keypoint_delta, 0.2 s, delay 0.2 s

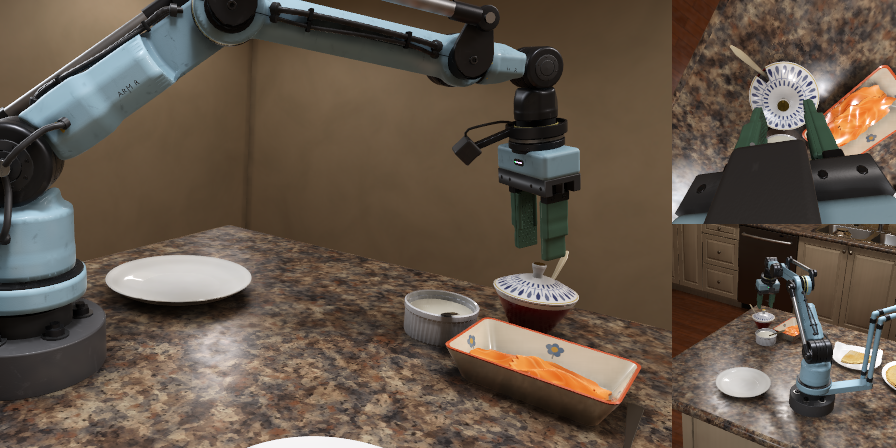R 269 181 724, 20 98 6, 31 0 -95, 44. Camera 309, 2 24 97, 100 -8 0

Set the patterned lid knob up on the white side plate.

R505528503502501495499501503
